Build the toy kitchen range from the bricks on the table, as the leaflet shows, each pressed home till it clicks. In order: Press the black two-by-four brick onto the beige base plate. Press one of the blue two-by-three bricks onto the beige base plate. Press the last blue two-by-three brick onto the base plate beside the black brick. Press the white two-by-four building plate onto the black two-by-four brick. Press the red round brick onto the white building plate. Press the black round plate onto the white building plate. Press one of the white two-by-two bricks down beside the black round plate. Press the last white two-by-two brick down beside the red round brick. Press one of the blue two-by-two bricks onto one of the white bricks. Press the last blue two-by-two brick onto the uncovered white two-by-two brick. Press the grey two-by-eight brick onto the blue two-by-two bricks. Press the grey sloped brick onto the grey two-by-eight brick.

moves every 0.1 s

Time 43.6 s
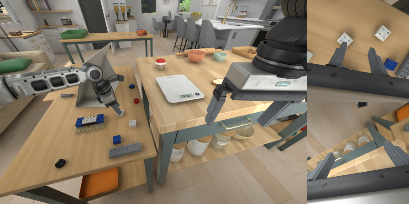C541 R546550291500600500400500502110e613517276 L458597351525596512543500410048e397536291

L531501548506492489500
L523502553506492490500
L518503554506493491500
L516506550506494492500e537510515
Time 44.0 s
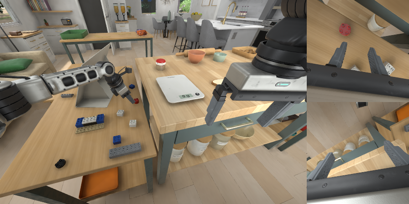C541 R546550291500600500400500502110e613517276 L469598370535591521552499415048e412542299

L511511537505495494500e531509511
L506513524504497496500
L501510512
hold
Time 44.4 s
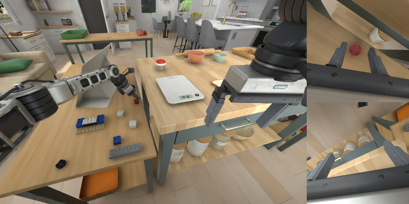C541 R546551291500600500400500502110e613517275 L473603384541587528557500418048e422546302

hold
L499501500
L499502500
L500509499500505500500
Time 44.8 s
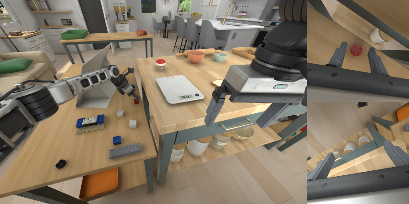C541 R546551291500600500400500502110e613517275 L473603384541587529557500418048e422546302

L500516499500509500500
L500520500500507500500
L500518500500503500500
L500513500
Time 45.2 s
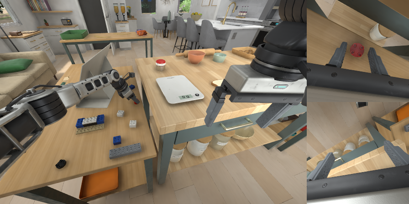C541 R546551291500600500400500502110e613517275 L473610384544587525549500413048e426550303

L500507500500500500460
L500503500500500500460
L500501500500500500460
L500500500500500500490
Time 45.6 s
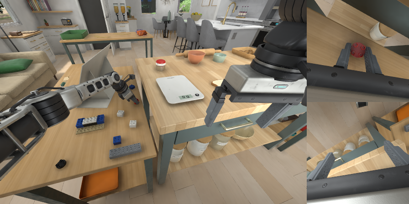C541 R546551291500600500400500502110e613517275 L473613384544587524549500413030e427551303

L500497500500500500490
L499486497500500500490
L497474493
L491473479
